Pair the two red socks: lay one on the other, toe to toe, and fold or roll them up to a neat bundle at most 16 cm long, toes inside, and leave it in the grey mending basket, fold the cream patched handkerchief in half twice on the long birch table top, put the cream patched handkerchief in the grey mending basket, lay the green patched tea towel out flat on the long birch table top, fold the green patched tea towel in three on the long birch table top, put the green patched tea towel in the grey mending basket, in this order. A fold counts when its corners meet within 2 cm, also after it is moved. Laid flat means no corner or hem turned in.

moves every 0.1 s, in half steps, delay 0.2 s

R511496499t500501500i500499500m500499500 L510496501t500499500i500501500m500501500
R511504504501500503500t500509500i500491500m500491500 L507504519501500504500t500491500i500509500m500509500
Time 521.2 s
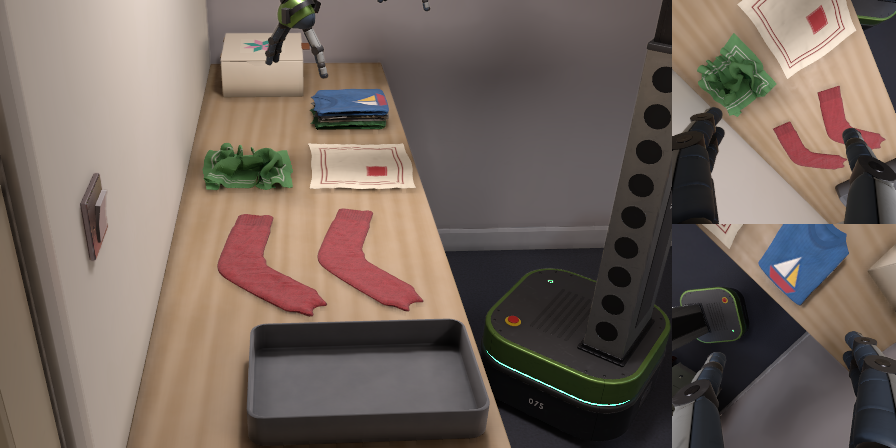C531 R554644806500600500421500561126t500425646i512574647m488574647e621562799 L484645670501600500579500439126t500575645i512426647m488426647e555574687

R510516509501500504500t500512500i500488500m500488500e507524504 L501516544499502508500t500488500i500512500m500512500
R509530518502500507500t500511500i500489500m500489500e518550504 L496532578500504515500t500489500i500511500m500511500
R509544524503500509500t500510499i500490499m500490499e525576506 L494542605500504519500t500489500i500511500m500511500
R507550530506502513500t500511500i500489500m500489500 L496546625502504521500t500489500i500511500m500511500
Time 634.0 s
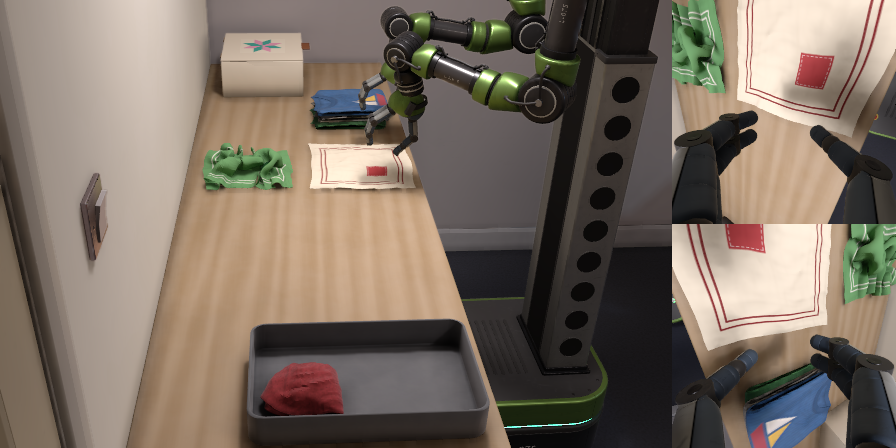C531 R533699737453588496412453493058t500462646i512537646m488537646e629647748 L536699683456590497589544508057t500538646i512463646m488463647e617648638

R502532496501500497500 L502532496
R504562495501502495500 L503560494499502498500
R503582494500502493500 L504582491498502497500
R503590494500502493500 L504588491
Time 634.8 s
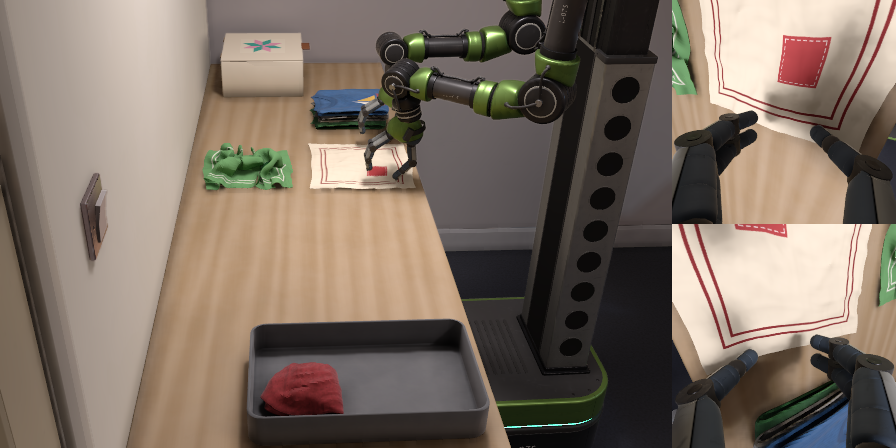C531 R533716736457590497410457493058t500462646i512537646m488537646e626647748 L536716681458591497590542507057t500538646i512463646m488463647e617648638

hold
L502506499
Rt500496500 Lt500504501
hold
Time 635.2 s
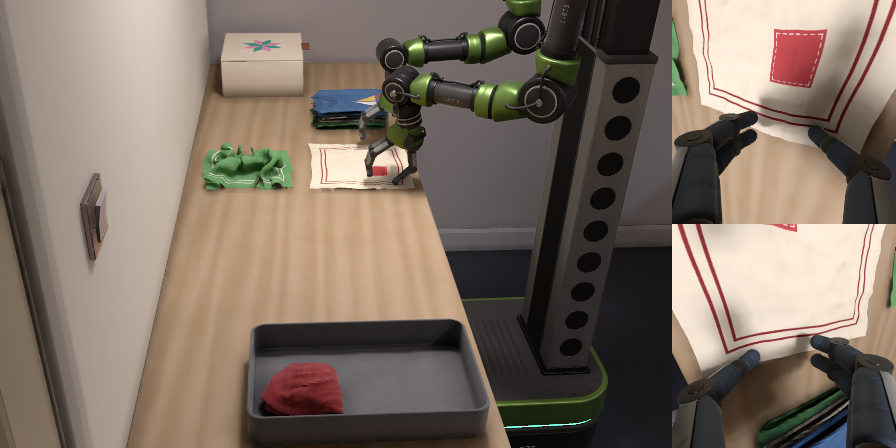C531 R533719735458591497410458493055t500465645i512537646m488537646e625647748 L536719681458591497590542506055t500535645i512463646m488463647e617648638

Rt500494501 Lt500505501
Lt500506501
Rt500493501
R505504497t500493501 L505504497t500507501
R514504492 L516504491
R529504486t500492501 L530504485t500508501
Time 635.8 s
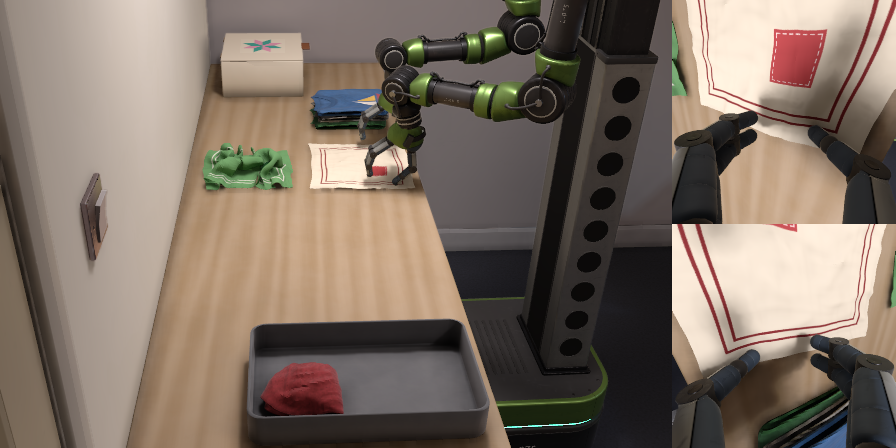C531 R533719735458591497410458493055t500465645i512537646m488537646e625648748 L536719681458591497591542506055t500535645i512463646m488463647e617648638

R545504478 L549504474
R554504473500502500500t500491502 L557504471t500509501
R551504473 L556506472t500510501
R541500479t500490502 L544500479
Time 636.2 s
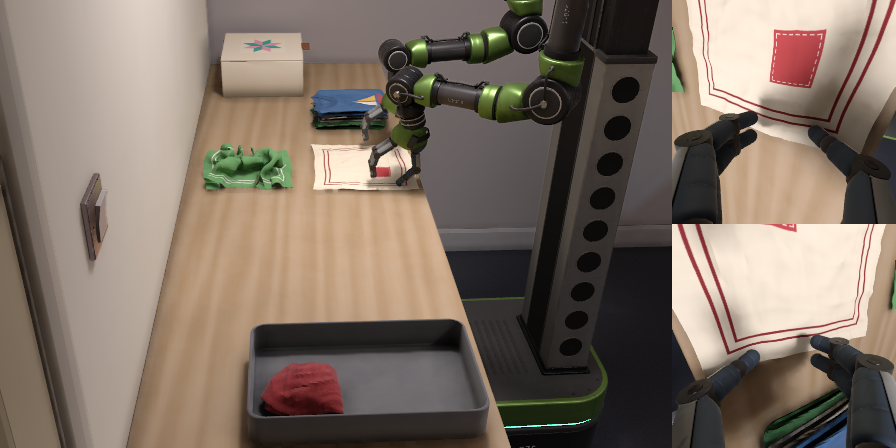C531 R536719734458591497410458493055t500465645i512537646m488537646e628647749 L539719680458591498590542506055t500535645i512463646m488463647e620649636

R525492488 L527492487
R516480495498500501500t500490501 L517480493498500501500t500510500
R513466499499500505500 L512466497499500505500
R522460501498500513500t500498499 L522460501498500513500t500501500
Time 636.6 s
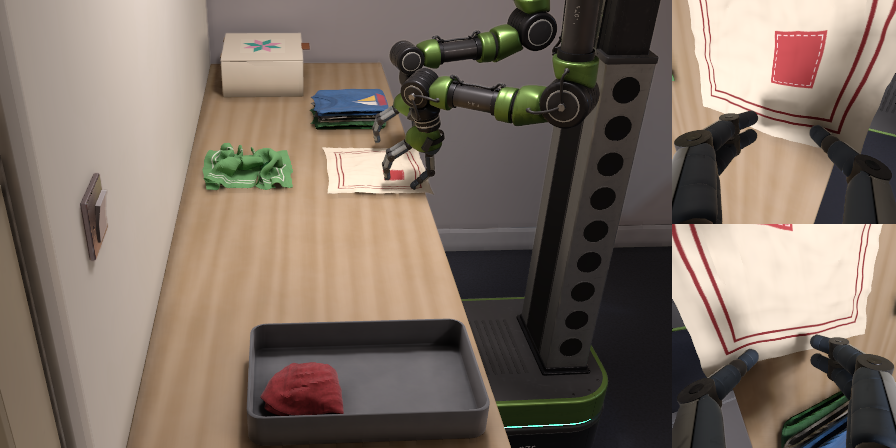C531 R543718730458591498410458494058t500462646i512537646m488537646e633646751 L547718676458591498590542506059t500539646i512463646m488463647e627648631

R538464501498500524500t500505499 L538464501497500523500t500495500
R555474503498500533500t500507499 L555474503497500532500t500493500
R566482503498500540500 L565482504498500540500
R569494504497500543500 L569494504497500543500
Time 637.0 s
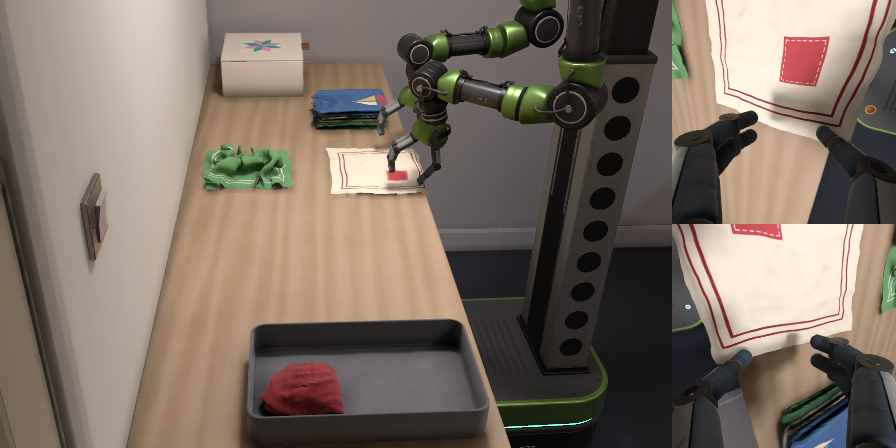C531 R546713730453588497412453494064t500456646i512537646m488537646e640644754 L550713676453588496588548506064t500544646i512463646m488463647e632648628

R569508504497500543500 L569508504497500543500
R560518504496500537500t500501500 L560520504499500538500
R547524505496498530500 L546526503500502528500
R528522505497498518500 L529522502501502518500
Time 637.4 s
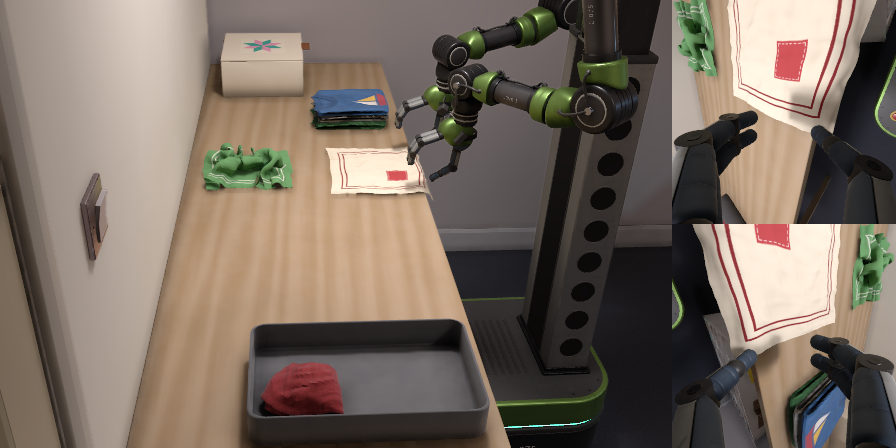C531 R557711730433574496426433495059t500461646i512537646m488537646e656635767 L561711676433574494574567505058t500539646i512463646m488463647e639644613

L514514501
R504506500499500503500
hold
R502500499
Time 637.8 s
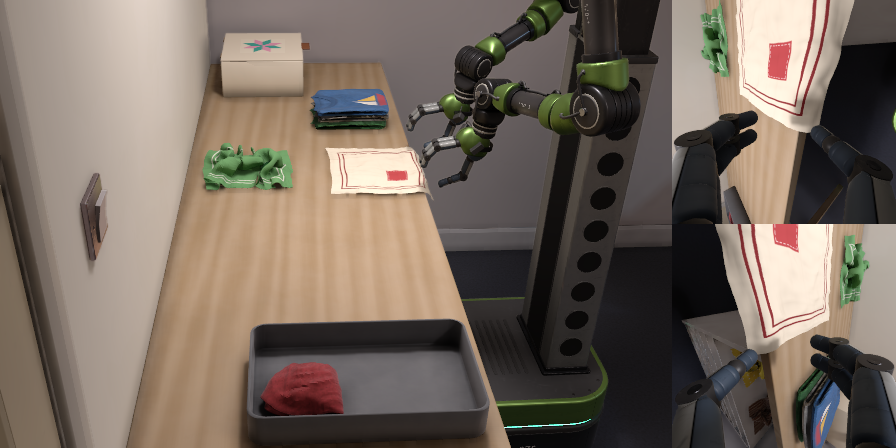C531 R563714731424564495436424496058t500462646i512537646m488537646e658629779 L567714677424564495564577504058t500539646i512463646m488463647e636642605

hold
hold
hold
hold
L497500499
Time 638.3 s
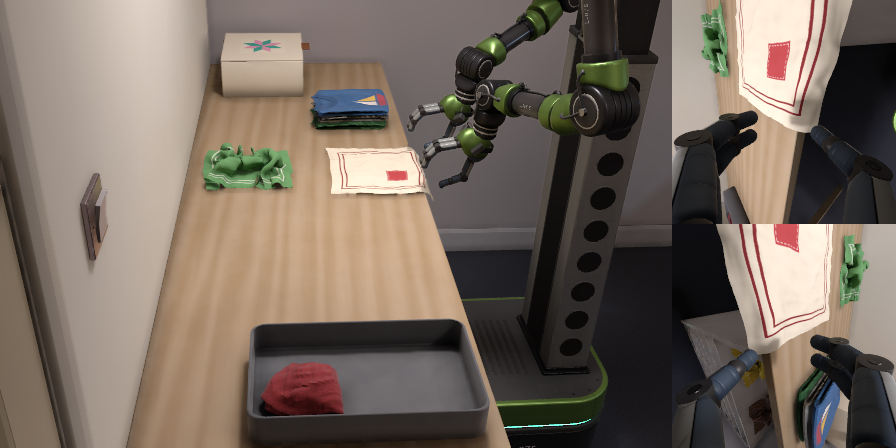C531 R563714731424564495436423496058t500462646i512537646m488537646e657629780 L567714677423564495564577504058t500539646i512463646m488463647e636642605

hold
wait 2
R506518499 L506520499
R512538497 L511540498
R510562497 L508562498
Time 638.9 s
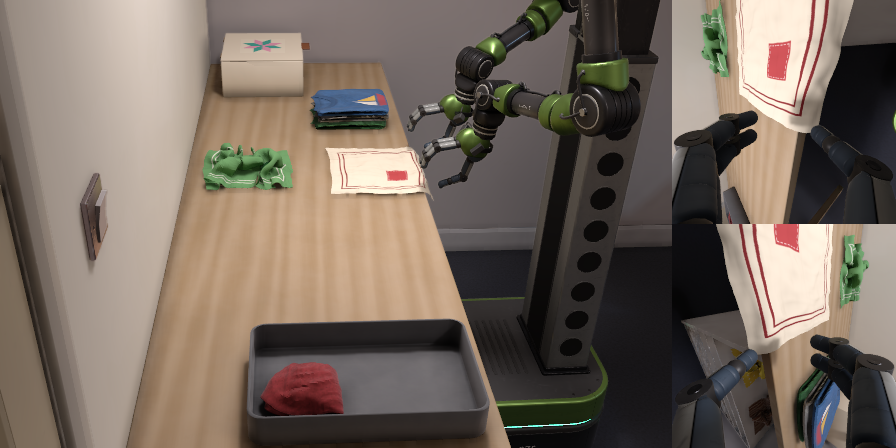C531 R563714731424564495436423496058t500462646i512537646m488537646e657629780 L567714677424564495564577504058t500539646i512463646m488463647e636642605

R497570495 L497568499
R474556494 L477556497
R459536496t500504499i500496500m500496500 L459536496t500496500i500504500m500504500
R457514497t500505499i500495500m500495500 L458514495t500495500i500505500m500505500
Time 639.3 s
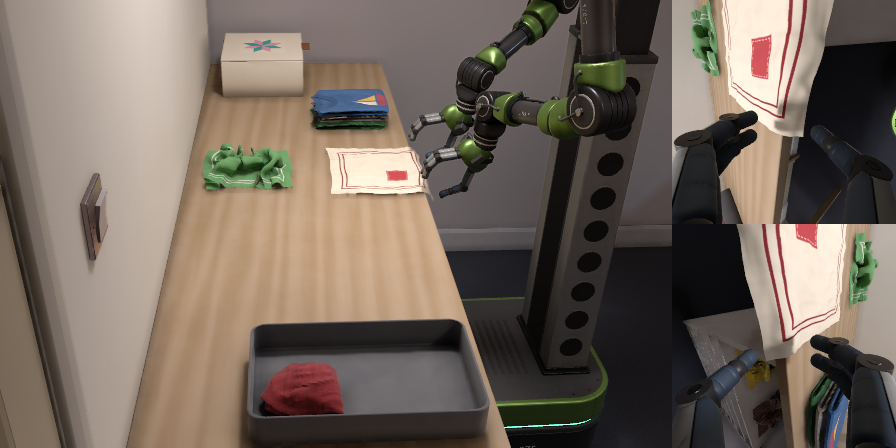C531 R564723731423564495436423495058t500462646i512537646m488537646e653631781 L568723677423564495564577504058t500539646i512463646m488463647e635643607

R467502498t500505500 L467502496t500495500m500505500
Rt500505500i500495500m500495500 Lt500495500i500505500m500505500
R495494499t500504500i500495500m500495500 L496496500t500495500i500505500m500505500
R503494498t500505500i500495500m500495500 L503494501t500494500i500505500m500506500
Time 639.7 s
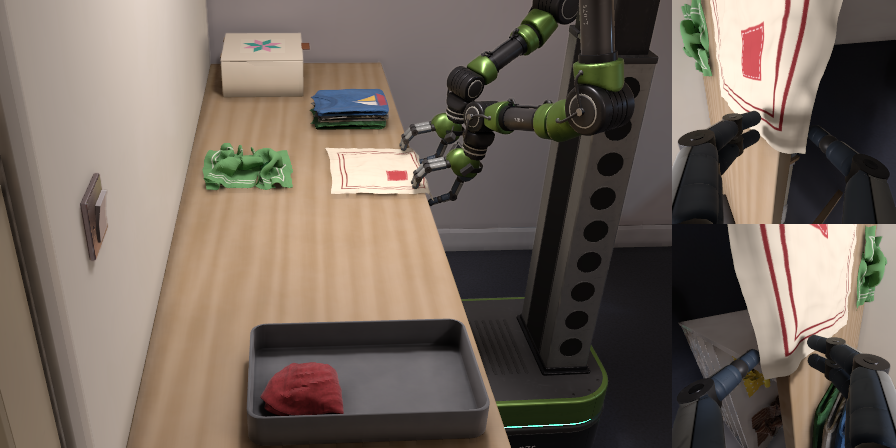C531 R558727730424564495436423495050t500466645i512533646m488533646e653635771 L561727676424564495564577504050t500535646i512467646m488467647e636644612

R506494499t500504500i500495500m500495500 L505494501t500494500i500505500m500506500
R507494500t500504500i500495500m500495500 L507494500t500494500i500505500m500506500
R505494501t500504500i500495500m500495500 L507494500t500494500i500505500m500506500
R505494501t500504500i500496500m500495500 L506494499t500494500i500505500m500506500
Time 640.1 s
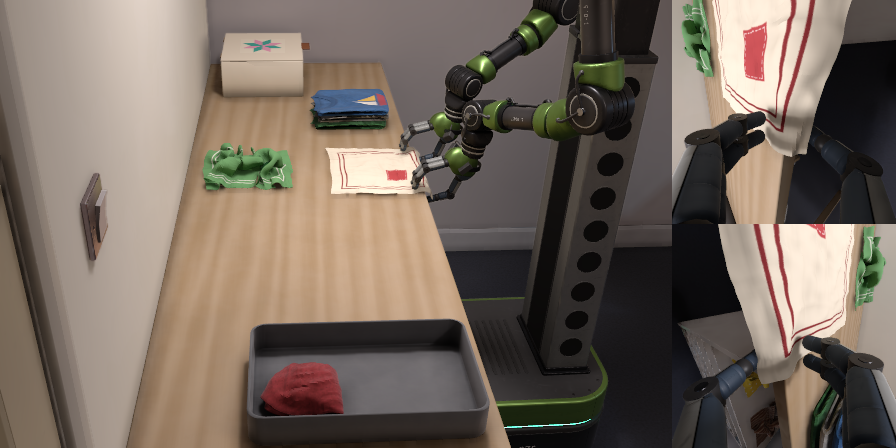C531 R558726730424564495436423495040t500471645i512528646m488528646e653635771 L561727676424564495564577504038t500528646i512473646m488473647e636644612

R504494500t500504500i500496500m500495500 L504494500t500494500i500504500m500506500
R506494499t500504500i500496500m500495500 L504494500t500494500i500504501m500506500
R507496500t500504500i500496500m500495500 L505496501t500494500i500504501m500506500
R507496500t500504500i500496500m500495500 L505496501t500494500i500505500m500506500
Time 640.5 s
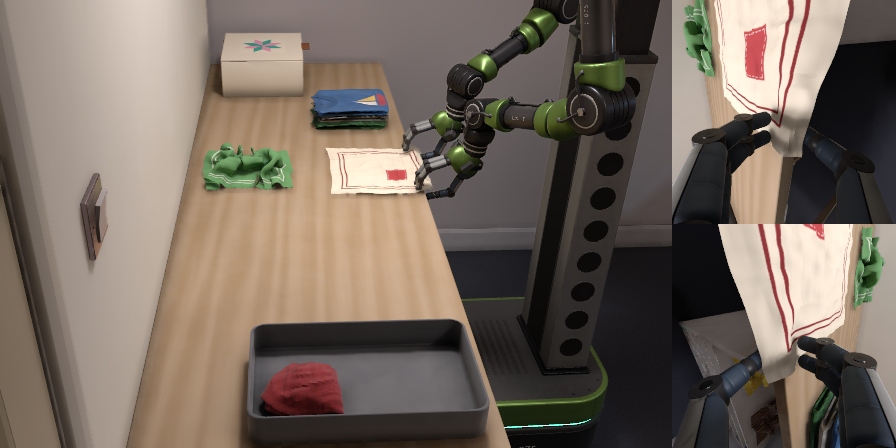C531 R558725730424564495436423496030t500476645i512522646m488522646e654634772 L562726676424564495564577504025t500521646i512478646m488480647e636644611

R505496501t500504500i500496500m500495500 L505496501t500494500i500506500m500506500
R504494500t500504500i500496500m500495500 L506494499t500494500i500506500m500506500
R505494501t500504500i500496500m500495500 L506494499t500494500i500506500m500506500
R506494499t500504500i500496500m500495500 L506494499t500494500i500506500m500506500
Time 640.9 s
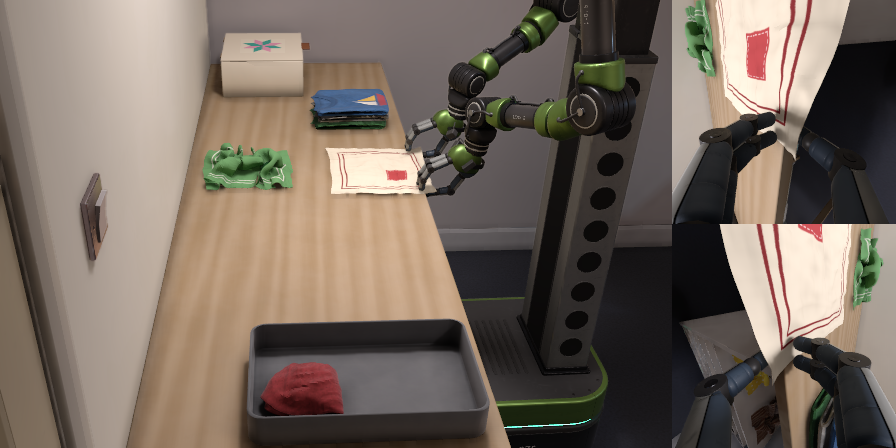C531 R560725730424564495436423496020t500480645i512518646m488516646e654634774 L563725676424564495564577504012t500514646i512483647m488486647e636644610

R504494500t500504500i500496500m500495500 L504494500t500494500i500506500m500506500
R502490499t500504500i500496500m500495500 L503490501499500498500t500494499i500506499m500506499
R497482499500500496500t500504500i500496500m500495500 L497482499500500496500t500494499i500507499m500506499
R483456498501500486500t500504500i500496500m500495500 L483456498501500486500i500507499m500507499
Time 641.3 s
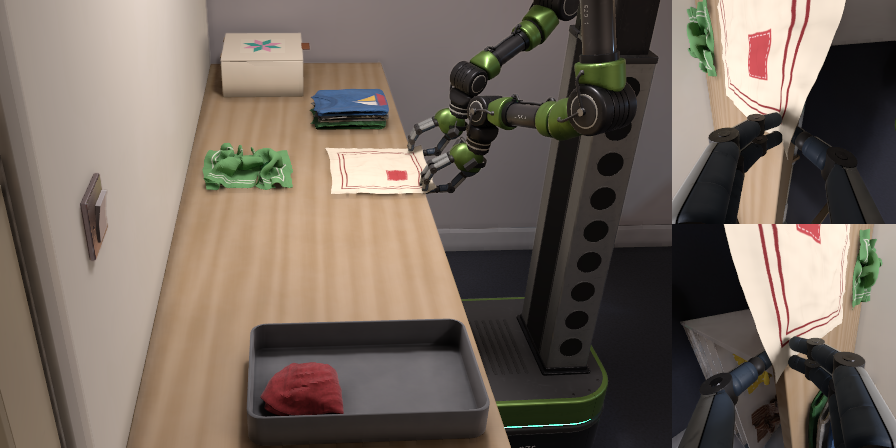C531 R560724730424564495436423495010t500485645i512513646m488511647e654633775 L564724676423564495564577504000t500507646i512490647m488493647e636643609

R464430498501500474500t500504500i500495500m500495500 L466430497502500476500t500498499
R439410494502500464500t500504500i500495500m500495500 L440410496502500464500i500507499m500503499
R420406493504500459500t500504500i500495500m500495500 L420406493504500459500t500487494i500509496m500510495
R399418494504500459500t500504500i500495500 L398418495503498457500t500477488i500515492m500517491
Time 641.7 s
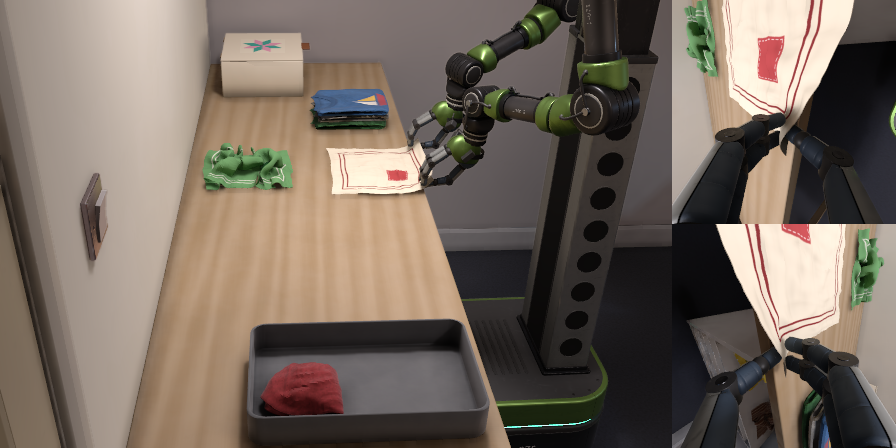C531 R558718730428569495431428495000t500490645i512509646m488505647e656634770 L562718676428569495569572505000t500507647i512493648m488494648e638643611

R388434493501500462500t500505500i500495500 L388436493504498459500t500471482i500520488m500522487
R396456496501500469500t500506500i500495500 L395458494503500468500
R416474495500500479500t500507499 L415474493503500477500
R451486496t500511495i500491496m500489495 L450486494500500488500
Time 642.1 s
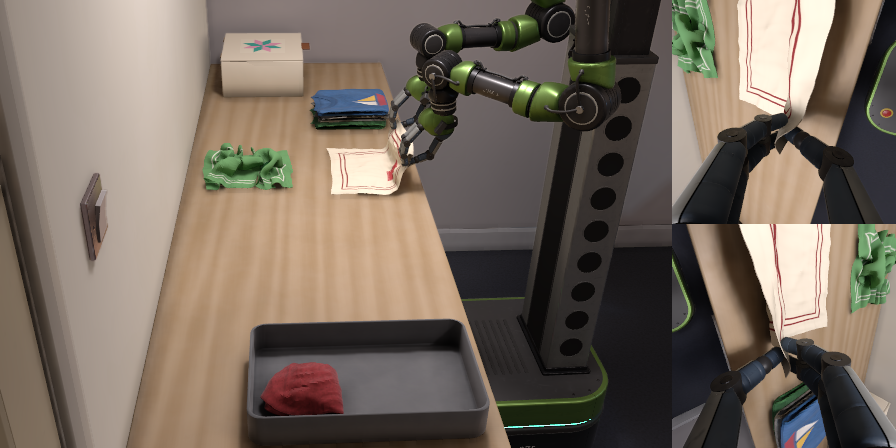C531 R544704729446584496416446494000t500492646i512504647m488504648e641643755 L547704675447585497585553506000t500506646i512496647m488495648e633647627

R480494498t500520488i500483491m500482491
R499496498502500499500t500527483i500477487m500476487
R503498501
hold
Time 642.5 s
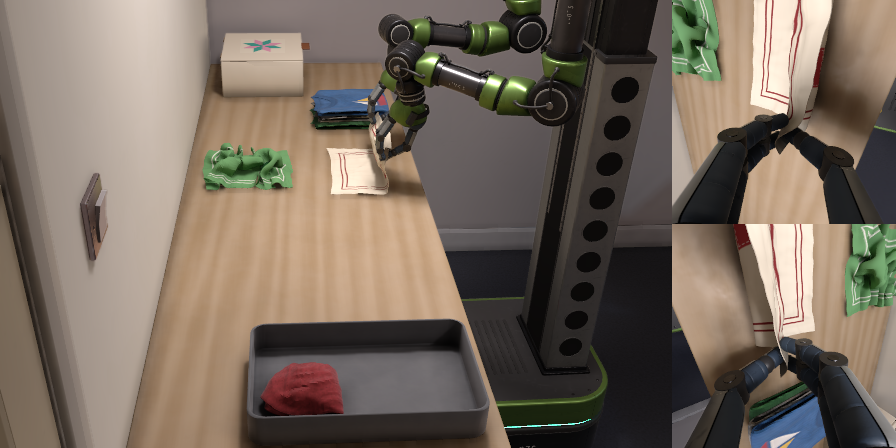C531 R532701728454589496411454494000t500494646i512504648m488503648e627647749 L536701674456590498590544507000t500505646i512496646m488495648e622649635

hold
hold
hold
R503500501
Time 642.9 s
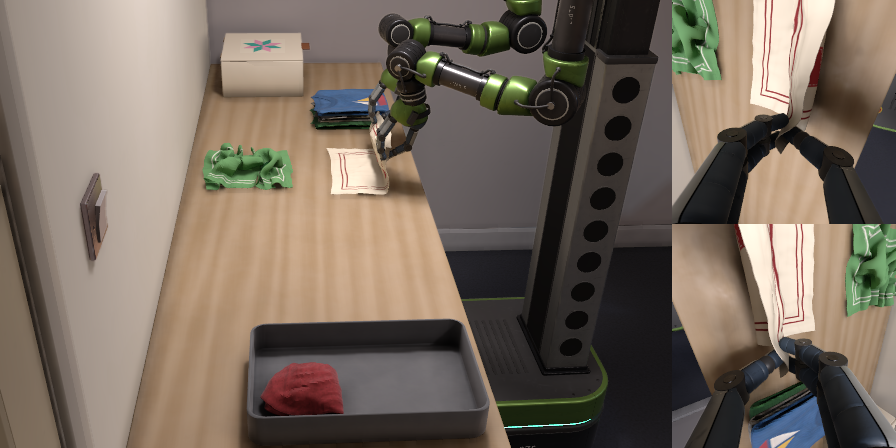C531 R533701728454589496411454494000t500495646i512503647m488502648e626647749 L536701674456590498590544507000t500505646i512496646m488495648e621649635

hold
hold
hold
hold
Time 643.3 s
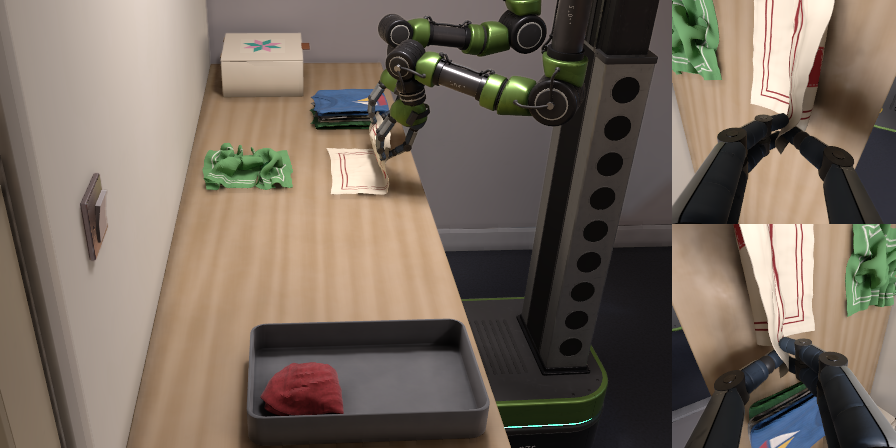C531 R533701728454589496411454494000t500495646i512503647m488502648e626647749 L536701674456590498590544507000t500505646i512496646m488495648e621649635

R491504501497502499500 L491504501507496496500
R479508500496502498500 L477508500511494491500
R461518500495504496500 L455518498517492486500
R444526500495504491500 L437526499520492482500
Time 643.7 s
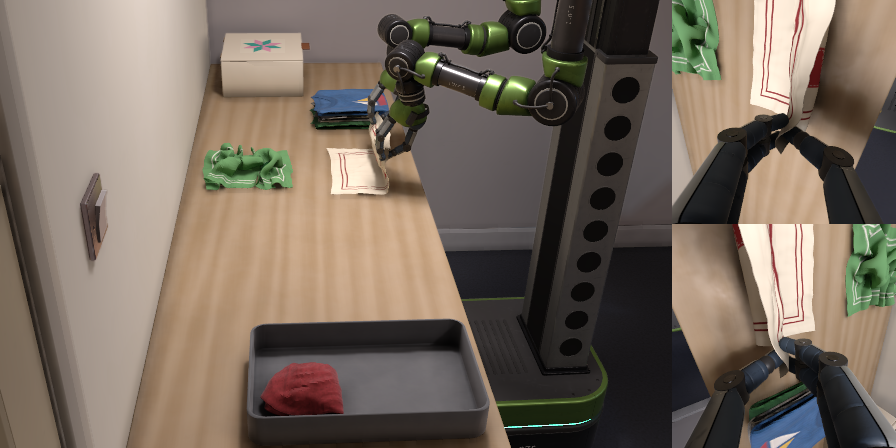C531 R532701728455589496411454495000t500495646i512503647m488502648e626647749 L535701674457590499590543508000t500505646i512496646m488495648e621649635

R428540500497502488500 L424542500513496479500
R423552498500500484500 L419552500502502476500
R430560499504498479500 L428560500494506473500
R444562500505498476500t500525485m500479488 L444560500490508471500t500474484i500518490m500522488
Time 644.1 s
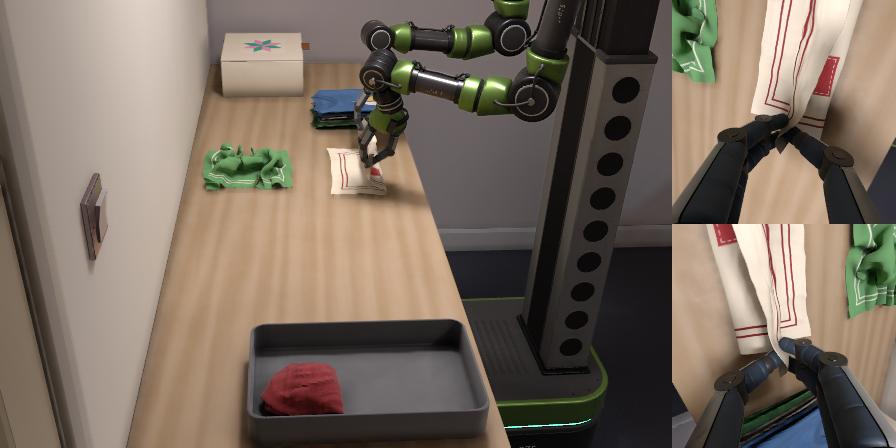C531 R522707728459591495409459497000t500495646i512503647m488502648e616648747 L525707674467594506594532515000t500505646i512497646m488495648e610648639

R462554499503498477500t500514491i500490493m500490493 L462554499490508471500t500485491i500508495m500511493
R476542498503498482500t500491498i500512499m500512499 L474542499491508473500t500508498i500489500m500490499
R483524498503500489500t500479500i500523500m500528500 L483526498493506481500t500521499i500480500m500481499
R486510499501500495500t500477501i500522500m500525500 L486510499t500522501i500480501m500479500
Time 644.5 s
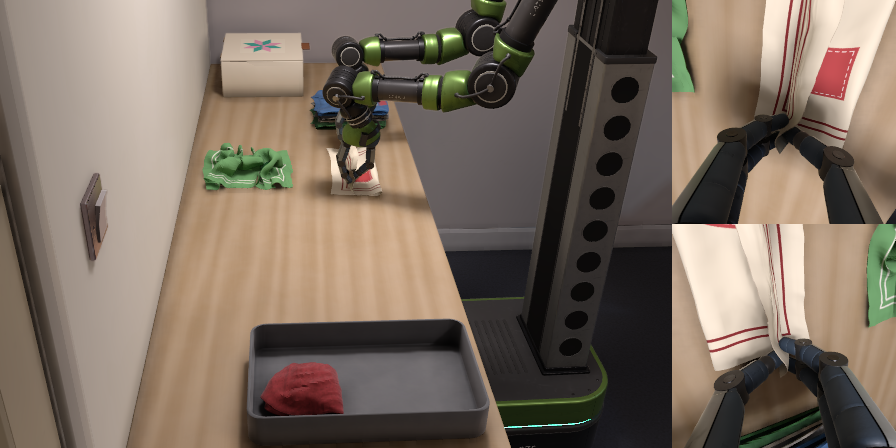C531 R513717728472596496404472495000t500495645i512503647m488503647e598648744 L515717674484599502598516510000t500505645i512496646m488494647e590643645

R487500498t500479501i500521500m500520500 L487500498t500521501i500479501m500480500
R487496498t500489500i500511500m500508499 L487496498499500498500i500488500m500489500
R489494497t500495500 L487494498t500505500
R487494498i500501500m500501500 L487494498i500498500
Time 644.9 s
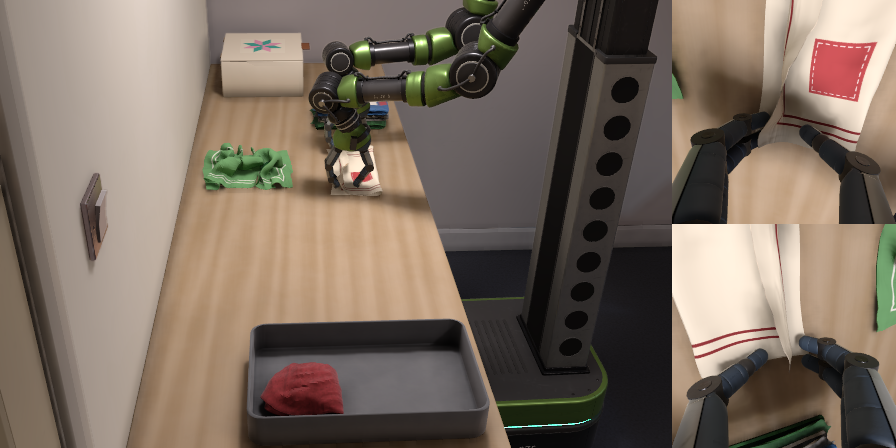C531 R510719728476597497403475495039t500471645i512527646m488528647e591646742 L513720674491600500599509507037t500528645i512474647m488473646e580639648

R486492499 L486492499
R483488498499500503500 L483488498
R478478499500500507500 L478478499501500506500
R474468499499500510500 L476470498503498510500
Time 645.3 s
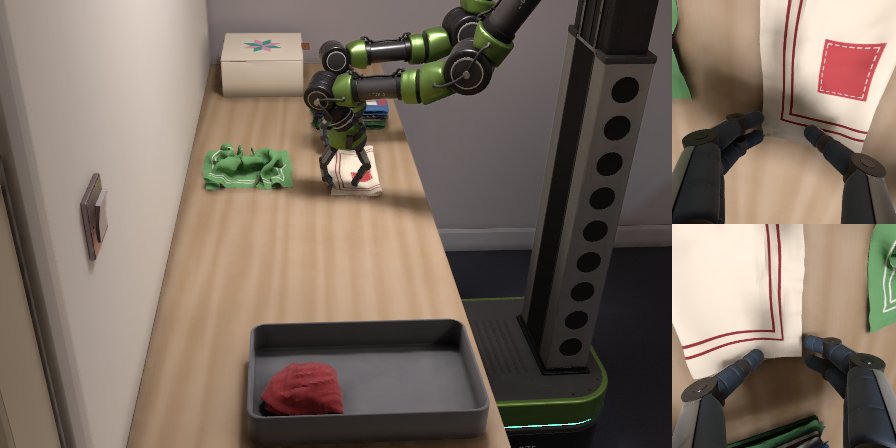C531 R507719728475597497403475495044t500469645i512530646m488530646e589646742 L510719674491600500599509507044t500531645i512470647m488470646e577637649

R476454498497500515500 L478456499505496520500
R487444498498502520500 L487446498507494528500
R513440495498502524500 L513440502504496535500
R536442491500500523500 L541440506499498538500
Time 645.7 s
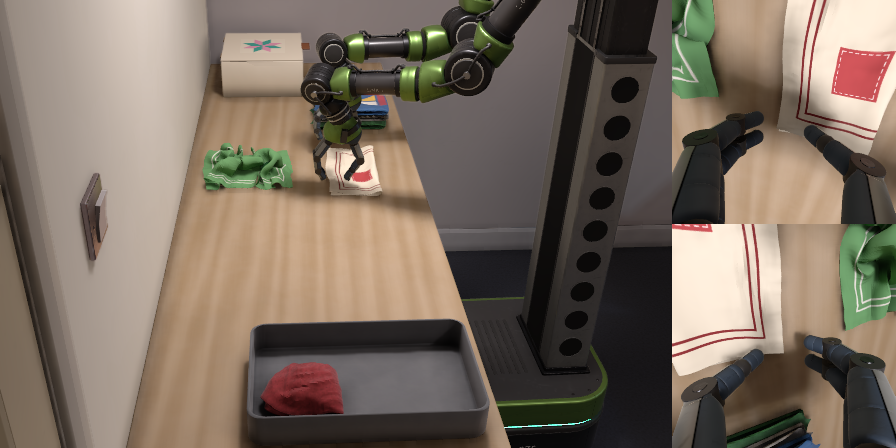C531 R503713728469595496405469495044t500469645i512530646m488530647e588645742 L505713674484599501598516509044t500531645i512470647m488470646e577637648

R553454488500498521500 L560450512494502534500
R554466490502498515500 L563464512492502526500
R540480493 L544480509493502516500
hold
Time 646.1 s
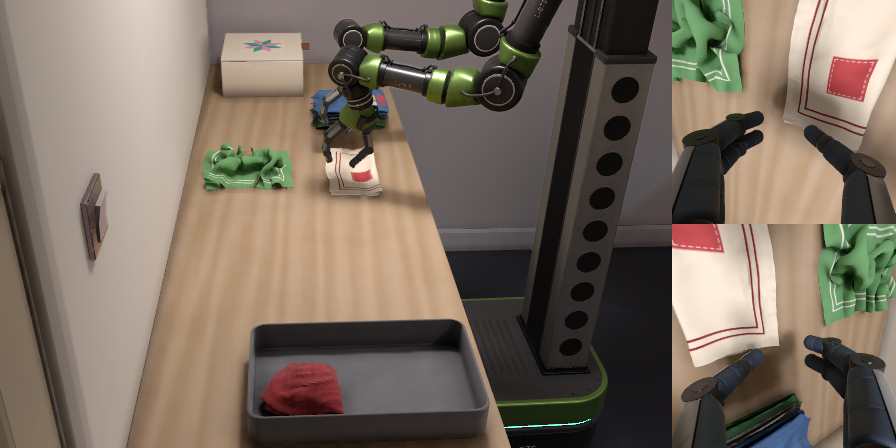C531 R508704726457590496410457495044t500469645i512530646m488530647e599648744 L511704675464593501593535509044t500531645i512470647m488470646e594644645

R503498498
hold
hold
hold
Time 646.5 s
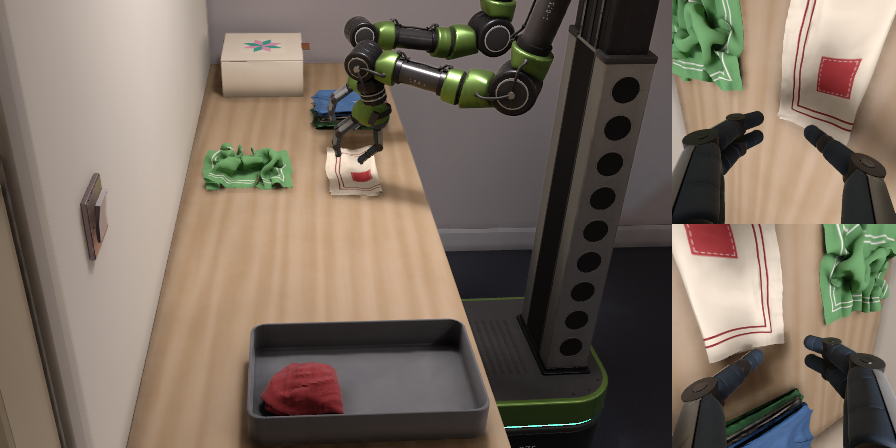C531 R511702726455589496411455495044t500469645i512530646m488530647e605648744 L515702676460592498591540508044t500531645i512470647m488470646e601646643

hold
hold
R504498500 L504498500
L504498500
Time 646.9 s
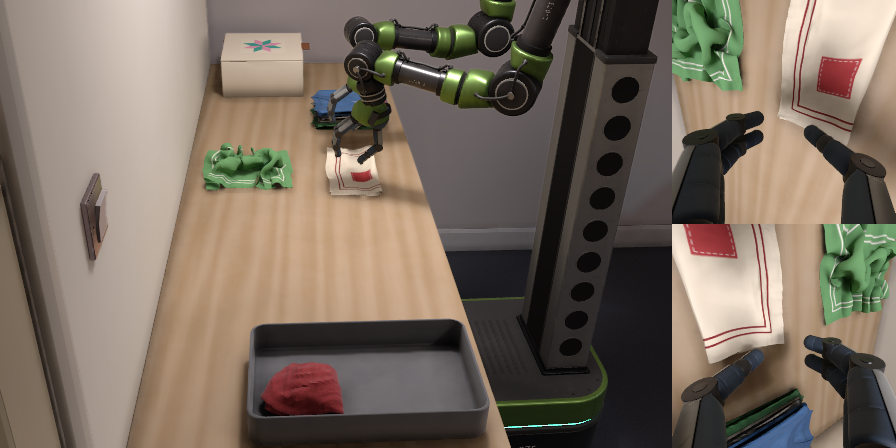C531 R511702726455589496411455495044t500469645i512530646m488530647e605648744 L515702676460592498591540508044t500531645i512470647m488470646e601646643

hold
R503498498
hold
L502498499
hold
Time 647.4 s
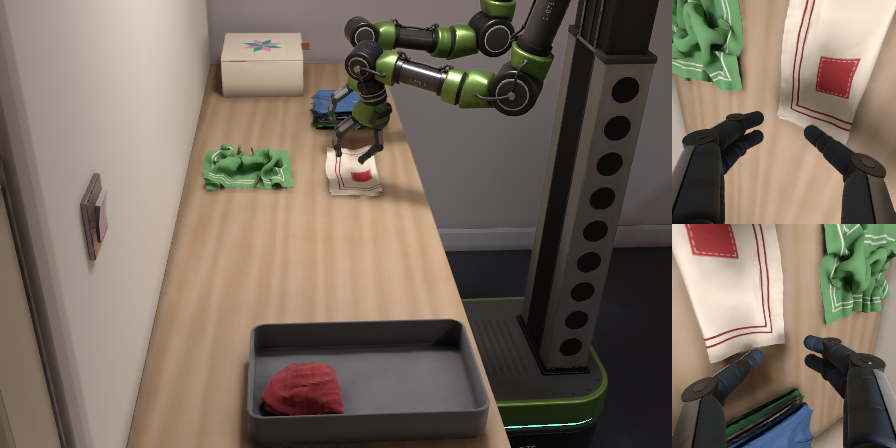C531 R512702725455589496411455495044t500469645i512530646m488530647e606648745 L515702676460592499591540508044t500531645i512470647m488470646e602646643

R500504500 L500504500
R498516501 L498516504
R495538503502500499500 L493538508498502501500
R494562506501498497500 L488562511498502504500
R491576505502498496500 L486576515498502504500
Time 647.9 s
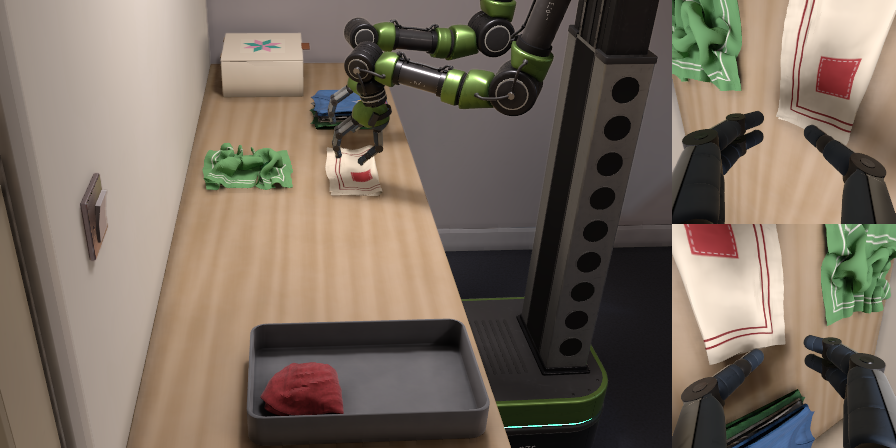C531 R511704725455589496411455495044t500469645i512530646m488530647e605648745 L515704676460592498591540508044t500531645i512470647m488470646e602646643

R491576505 L487576514498502504500
R495562503 L492562509
R499540503501500497500 L496540505
R499520498500498500500 L504520500500498500500
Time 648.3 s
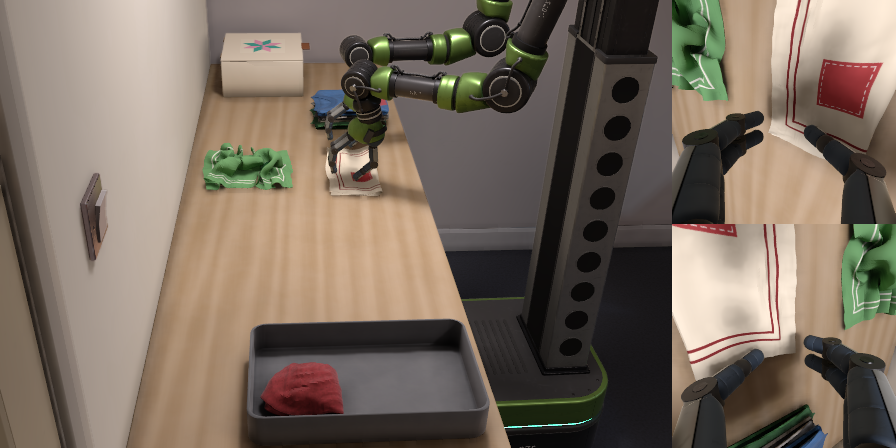C531 R510716726457590497410457494044t500469645i512530646m488530647e602648744 L512716679458591497591542506044t500531645i512470647m488470646e599646645

R496506493500492500500 L514506496500492500500
R488504484500484500500 L529504490500484500500
R479504471500472500500 L547502485500472500500t500503501
R473504460500462500500t500497501 L562502483500464500500
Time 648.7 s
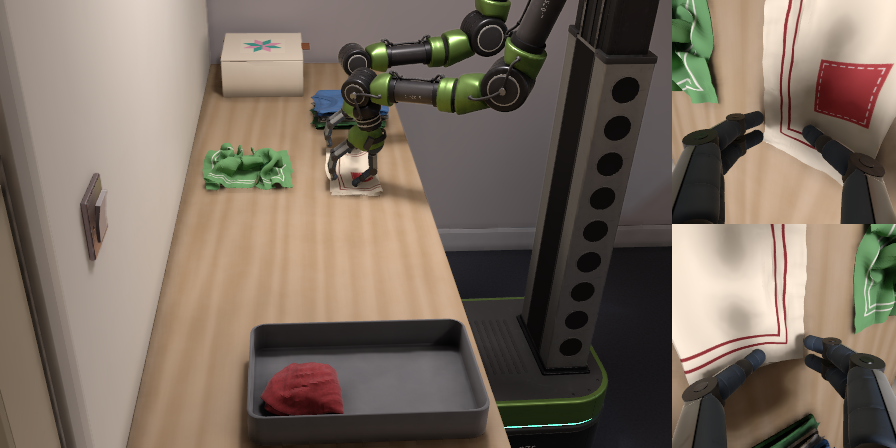C531 R509720726458590496410457492042t500471645i512530646m488530647e601648744 L513720679458591496590542508042t500529645i512470647m488470646e598645646

R472502452500456500500t500496502 L571502482500458500500t500505501
R472502444500456500500 L574502485500454500500
R475502436498454501500t500495502 L575502489500454500500t500506501
R479504431498454501500 L572502493500454500500
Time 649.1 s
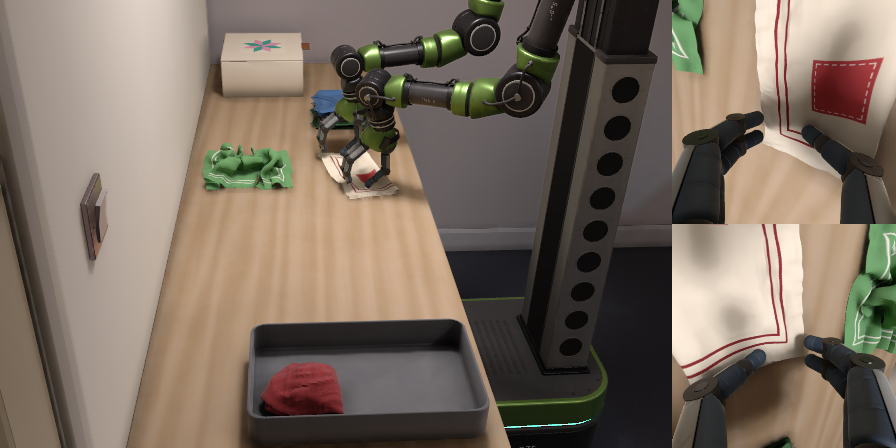C531 R505720720460591487413458473042t500471645i512530646m488530647e595647742 L522720676460591488587542526041t500528645i512470647m488470646e605647643

R483504427498454501500t500494501 L571502498500454500500t500507501
R488504424498454501500 L567502500500454500500
R492504419498454501500t500494501 L566502506500454500500t500507501
R498504416498452501500t500494501 L562502508500454500500t500507501
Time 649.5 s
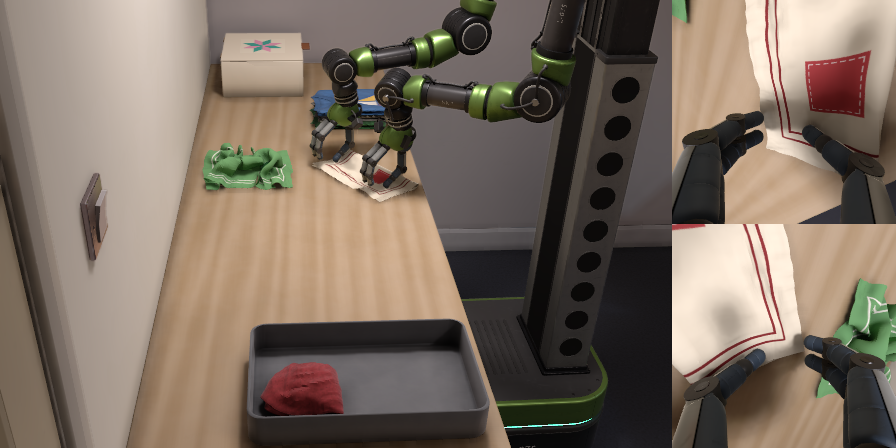C531 R501719708465591477424458451042t500471645i512530646m488530647e589645739 L534720675464591478577542549042t500529645i512470647m488470646e615648639

R503506413498454501500 L557504511500452500500t500507501
R510506409498454501500t500494501 L554504513500452500500
R516506408498454501500 L548504516499454498500t500508502
R521506412498456501500t500494502 L544504516499456498500
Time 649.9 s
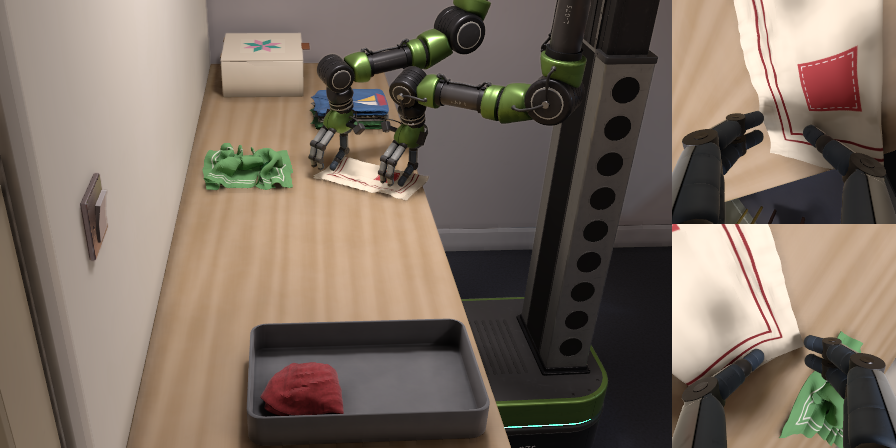C531 R500719694472591468440458432044t500469645i512530646m488530647e583643734 L544720676471591469560542567043t500530645i512470647m488470646e620649636

R522506422498460501500 L537504516500462500500
R522502441498470501500 L529500511500470500500
R516494463498480501500 L519492505500482500500t500509501
R512482481497492499500t500487500i500507500m500507500 L510478501t500516501i500493500m500493500
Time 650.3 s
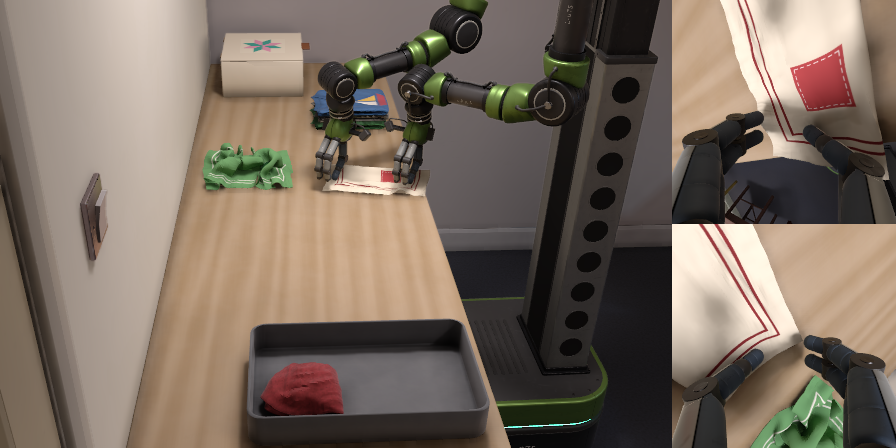C531 R503719680480591463458458419044t500469646i512530646m488530647e580641728 L550719679480591463542542580043t500530645i512470647m488470646e622648634

R511466496496500498500t500487500 L506464499500502500500t500516500
R516456507494506497500t500490499 L504454495500512504500
R523456519489514497500t500501499 L506458490501522509500t500498499
R532466528485520495500t500506499 L505466485504532514500t500493499
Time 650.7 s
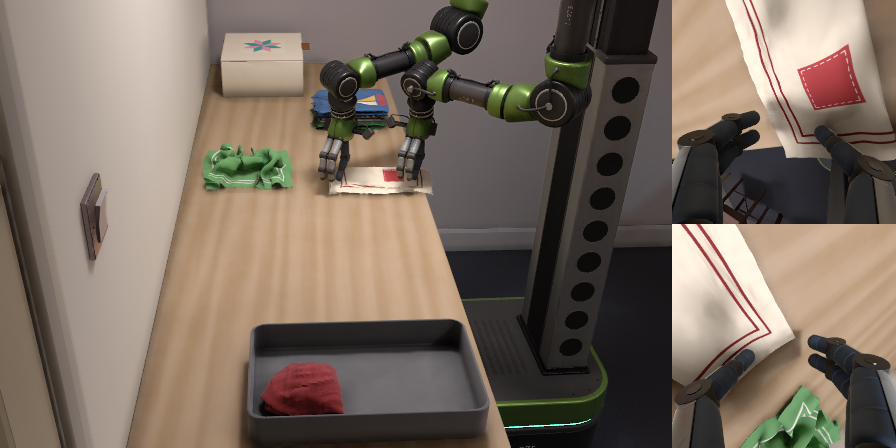C531 R505716677483591461462457418061t500457646i512535646m488535647e581641727 L552716679482591462539542582063t500545646i512465647m488465646e623649633

R538474534483524491500 L506474483505540516500t500492499
R540478537483524491500 L505478481504544519500
R540480537483526491500 L504480479504546519500t500498500
R541482539482526492500 L504480479504546519500
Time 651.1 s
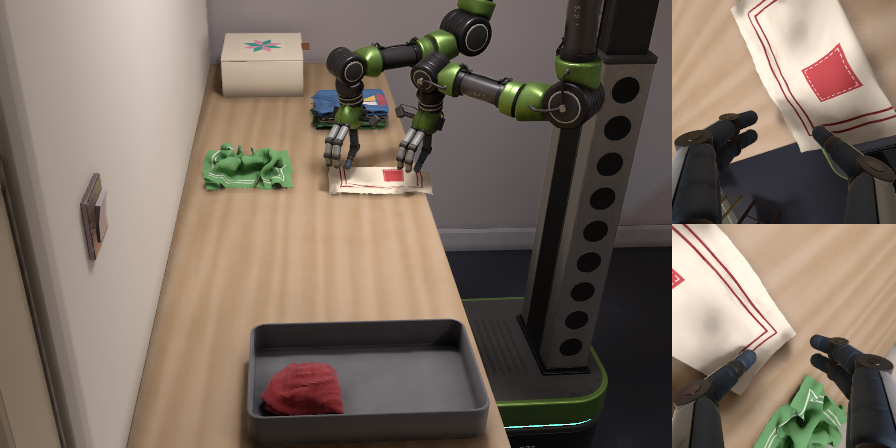C531 R510710681481588456451453426059t500461645i512536646m488537646e587644732 L552710677468590469550544574059t500539645i512463647m488463646e629648629

R540482537481526490500 L504480479504546519500
R544482537481526490500 L506482478504544519500
R546482536482528492500 L507484480504544519500
R556488532484528496500 L510490485504544519500
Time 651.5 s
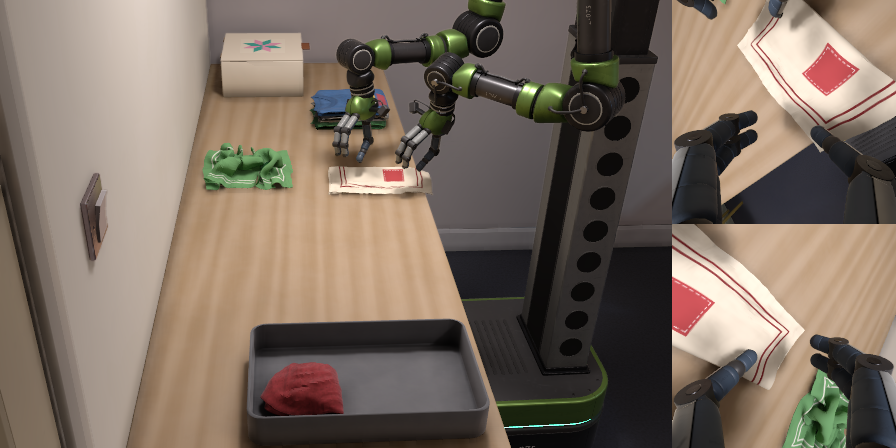C531 R516707687478584450439448440058t500461645i512536646m488537646e596647739 L552707673452586482564548560058t500538645i512463647m488463646e637646624

R571496526485528502500 L515496494504544519500
R585506520486530508500 L522504501502544520500
R594510515488530511500 L526510506502544520500
R599512512486532512500 L528512509502546520500
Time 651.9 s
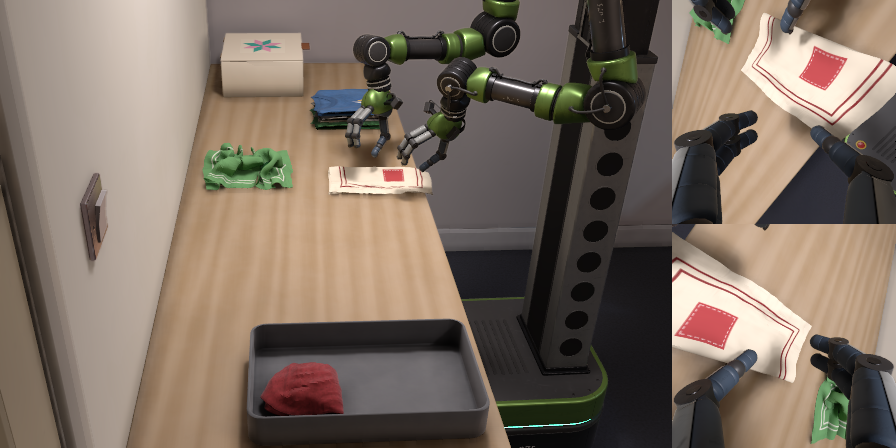C531 R526705692471579446429445457058t500462645i512536646m488537646e608648744 L553705672440580499572554543058t500538645i512463647m488463646e646643619

R601512511486532512500 L528514509504544519500
R604514512486532512500 L527514510504544519500
R602514513487532514500 L527514510504544519500
R599518512488530516500 L528518509502542520500
